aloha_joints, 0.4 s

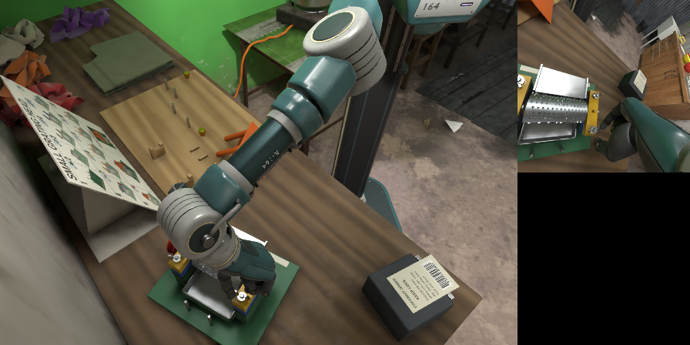R joints 88 17 121 39 81 88 8, 589 -463 945, 29 -19 -94, -35 89 -28, 8, tips 16 31 124, 15 63 126, 6 44 74, -10 40 66, -21 39 59. Torso joints 786. Base. Camera 837 -440 1556, -64 4 -77, 8 100 -2
[1.542, 0.296, 2.114, 0.684, 1.413, 1.529, 0.140, 0.08, 0.016, 0.031, 0.124, 0.015, 0.063, 0.126, 0.006, 0.044, 0.074, -0.010, 0.040, 0.066, -0.021, 0.039, 0.059, 0.786, 0.000, 0.000, 0.000]

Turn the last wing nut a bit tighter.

[1.518, 0.307, 2.120, 0.650, 1.414, 1.529, 0.150, 0.04, 0.016, 0.034, 0.123, 0.016, 0.057, 0.124, 0.006, 0.044, 0.073, -0.010, 0.040, 0.066, -0.021, 0.039, 0.058, 0.786, 0.000, 0.000, 0.000]
